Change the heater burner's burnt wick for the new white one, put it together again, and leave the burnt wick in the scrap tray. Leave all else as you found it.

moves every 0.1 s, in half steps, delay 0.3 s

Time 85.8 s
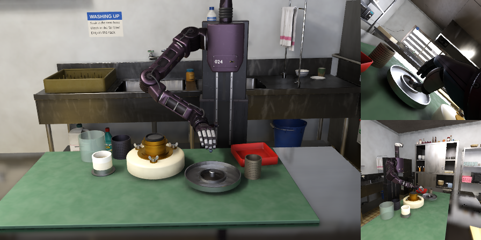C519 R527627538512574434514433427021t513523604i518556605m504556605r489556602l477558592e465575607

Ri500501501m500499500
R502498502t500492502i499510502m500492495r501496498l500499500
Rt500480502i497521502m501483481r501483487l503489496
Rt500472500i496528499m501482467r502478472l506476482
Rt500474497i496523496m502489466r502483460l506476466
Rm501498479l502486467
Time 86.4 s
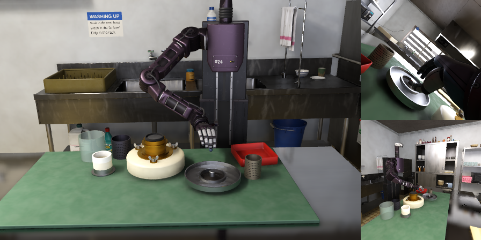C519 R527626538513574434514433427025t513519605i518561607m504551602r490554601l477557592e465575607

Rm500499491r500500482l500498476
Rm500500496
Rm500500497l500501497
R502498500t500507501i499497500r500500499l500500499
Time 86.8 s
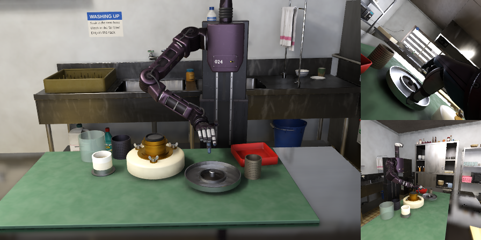C519 R527626538513574434514433427057t512491604i513585605m505537566r492533560l482531557e465575607

R498478502502500500500t500516501i499488500r500500499
R493456503
R472440512508504500500t500506500e460450506
R449440520516506501500t500503500i500500499
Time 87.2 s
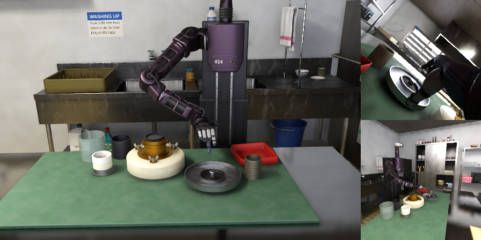C519 R527626538513574434514433427054t513493604i513582606m505537562r492534556l482533551e465575607

R424456527523508502500i501500500
R406474532527510503500
R401488536529510503500e442436556
R401492536531510502500
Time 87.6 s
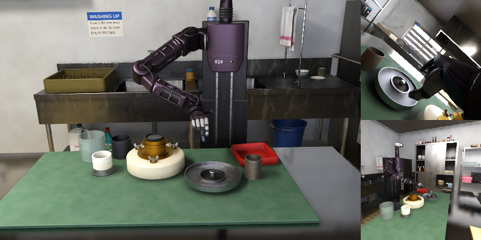C519 R519615541511579440512439421038t513504604i512573605m505537562r492534555l482532551e457566609

R401494534531512502500
R399494534531512502500i499500500
R397494534531510502500
R397494534531510502500
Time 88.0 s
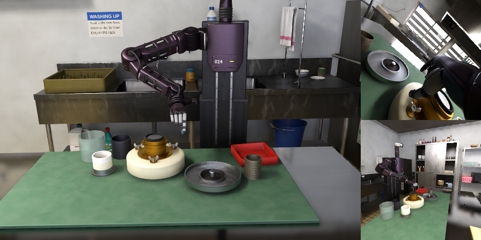C519 R498613549506590458506457410037t513505604i513573605m505537562r492534555l482532551e445553620

R399494536531512502500
R401494534531512502500e485464550
R403498533529512503500
R408504530527510501500
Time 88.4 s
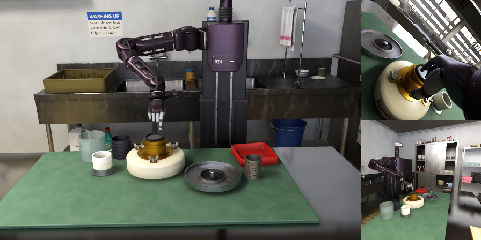C519 R476612557502598478499478402037t513505604i512573605m505537562r492534555l482532551e438544634

R439524522520506500500
R474538511
R498532502
hold
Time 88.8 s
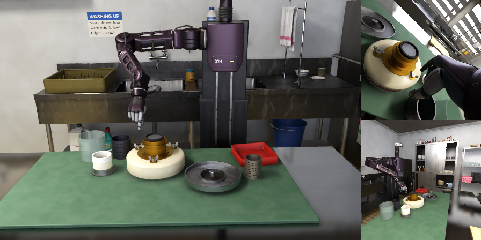C519 R456612564501600497491497400037t513505604i512573605m505537562r492534555l482532551e436538643

hold
hold
R502518498
R503536495
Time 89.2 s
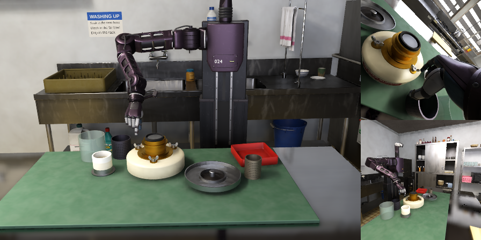C519 R454618564501600500491500400037t513505604i512573605m505537562r492534555l482532551e436539642

R504544497
R502538498
R495522495
R488506490
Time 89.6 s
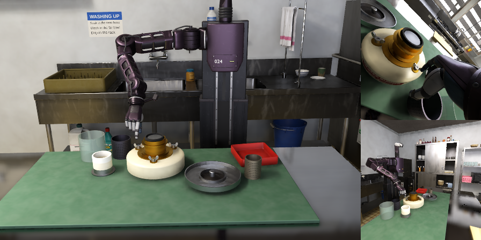C519 R454622564500600500491500400037t513505604i512573605m505537562r492534555l482532551e436540640

R488500482
R495498474
R509498472
R519500470
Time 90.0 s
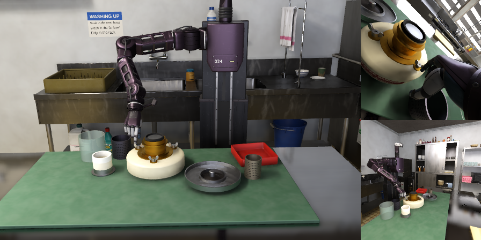C519 R452627562500600500491500400037t513505604i512573605m505537562r492534555l482532551e437542637

R528500476i501505500
R536500485i501506500
R539500501i502506500
R537498513
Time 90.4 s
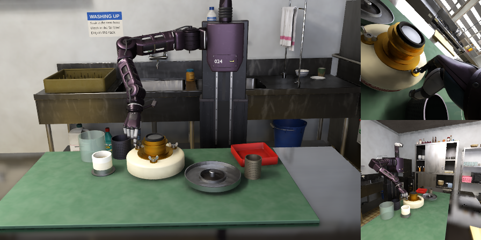C519 R454627557500600500491500400035t513505604i512569605m505537562r492534555l482532551e438543632

R525498526i502500500
R514498532
R499498535i501495500
R486498533i501494500
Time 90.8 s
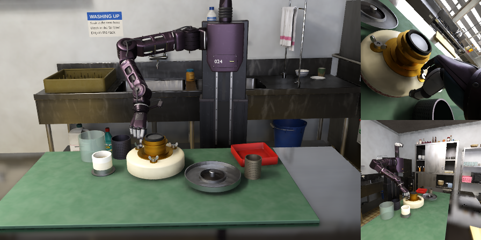C519 R460627557500600500491500400039t513506604i512578605m505537562r492534555l482532551e439544631

R474500525i500493500
R468500514i500493500
R467500500i499494500
R469498488i498496500
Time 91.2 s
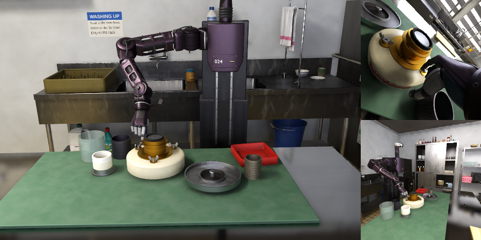C519 R459626564500600500491500400039t513505604i514577605m505537562r492534555l482532551e438544636

R479498476
R492498467
R508500466i498505501
R520500468i499507501
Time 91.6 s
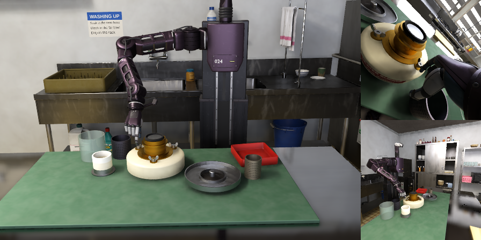C519 R453626563500600500491500400034t513506604i514568605m505537562r492534555l482532551e437543638

R534500475i500507500
R540500484i501506500e507498474
R540498498i502506500e504500487
R537498511
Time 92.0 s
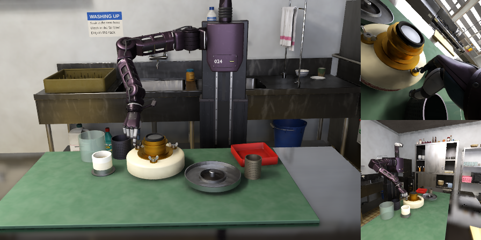C519 R453626557500600500491500400035t513506604i511569606m505537562r492534555l482532551e438543633

R527498525i503500500
R514498532
R499500535i502496500
R486500531i501494500
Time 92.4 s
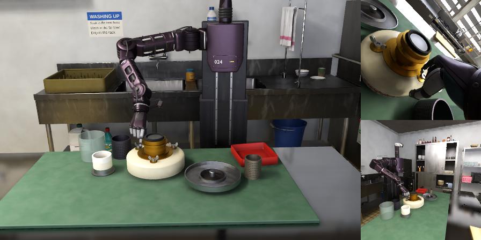C519 R460626557500600500491500400039t513506604i511578605m505537562r492534555l482532551e439544631

R476498525i501493500
R468498514i500492500
R465498501i499493501
R469500488i499494501
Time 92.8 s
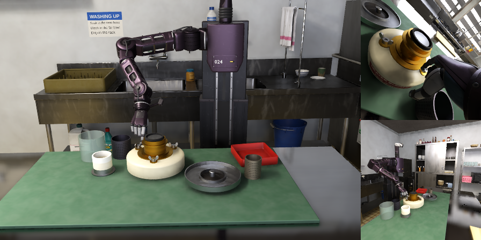C519 R459626564500600500491500400039t513505604i514578605m505537562r492534555l482532551e437544636

R479500476500502502500
R492498469i498501500
R508498466i498504500
R520500466i498507500
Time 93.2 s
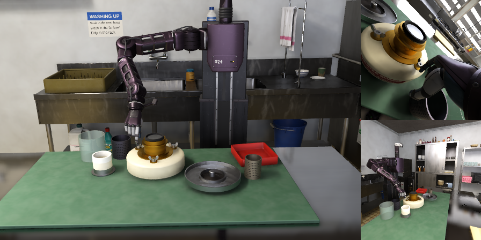C519 R453626563500600500491500400034t513506604i514568606m505537562r492534555l482532551e437543638

R530500474i499508499
R538498485i500509499
R542498498i501510499
R538500509i502507500
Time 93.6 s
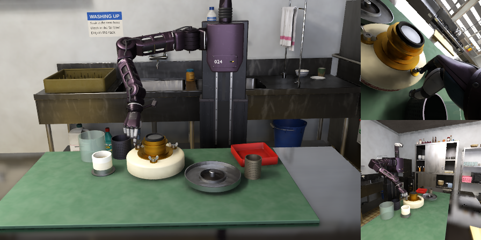C519 R453626557500600500490500400033t513506604i512566606m505537562r492534555l482532551e438543633

R529500523
R514498532i503498501
R499498535i502495501
R486500533i502493501
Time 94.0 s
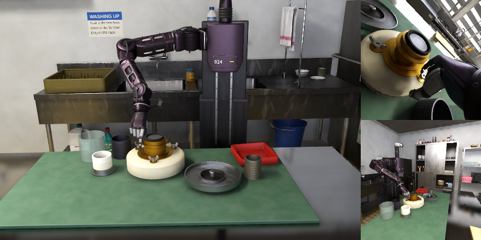C519 R460626557500600500490500400040t513506604i511579604m505537562r492534555l482532551e439544631

R476500525i501492501
R469500516i500491501
R465498501i499491500
R469498488e500490492
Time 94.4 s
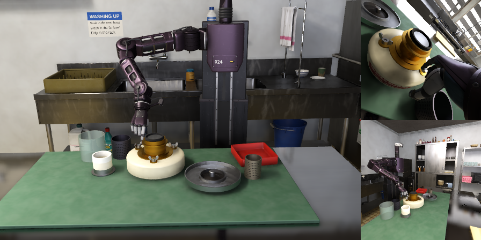C519 R459626564500600500491500400040t513505604i514579605m505537562r492534555l482532551e437544636

R479500476
R492498467i498501500
R507500464i498505500
R520500466i499508500
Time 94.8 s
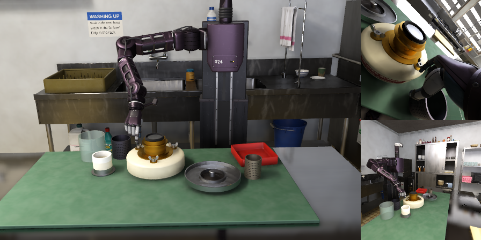C519 R453626563500600500491500400034t513506604i514567605m505537562r492534555l482532551e437543638

R532500475
R537498489i500503500
R534498506
R527498513
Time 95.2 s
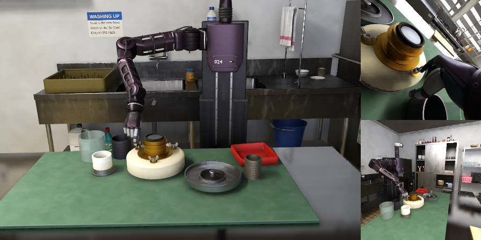C519 R454626557500600500491500400036t513506604i512571605m505537562r492534555l482532551e438543633

R512500508500506500500
R499502496500512500500
R493504485500516500500
R490504482500518500500t500506500i500493500
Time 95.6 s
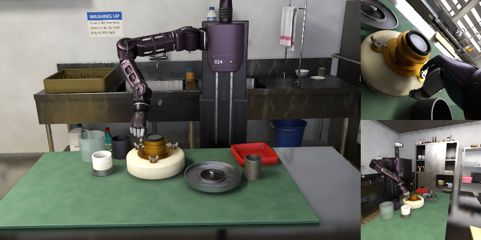C519 R460626557500600500490500400037t513506604i512573605m505537562r492534555l482532551e439544631

R490504482500520500500t500512500i500487500
R489504484500520500500t500512500i500488500
R491502483498516500500t500501500i501499500
R493502487498514502500t500504499i501495499m500500499r500500499l501500499
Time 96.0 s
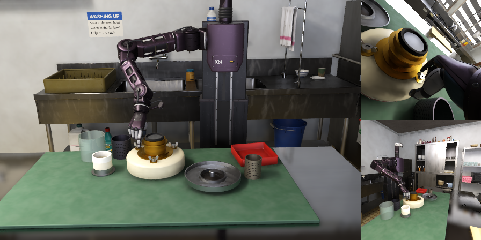C519 R458627555500600500478500402033t513508604i512570605m505537562r492534555l482532551e440545629

R497500493500508502500t500502500i500497500m500500501r500501500
R500500498m500500501r500500501
Rt500501500i500501500r500500501
Rt500504499i500496499m500500499r500500499
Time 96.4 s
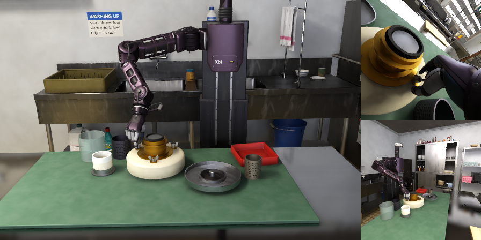C519 R456628552500600500468499405021t513516604i513561605m505537562r492534555l482532550e441546626

Rt500502500i500499500m500500499r500500499
Rt500503500i500496500
R502498502t500503501
Rt500504500i500497500r500500501
Rt500504500i500497500
Rt500504500i500497500
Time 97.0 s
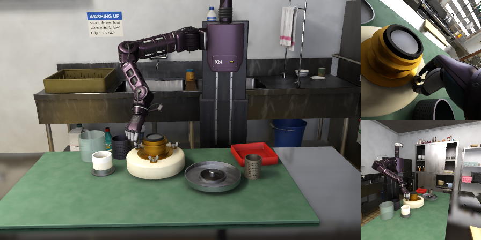C519 R456628551500600500467500406015t513520604i513558605m505536562r492534555l482532550e441547626

Rt500504500i500497500
Rt500504500i500497500
Rt500504500i500496500
Rt500504500i500500501
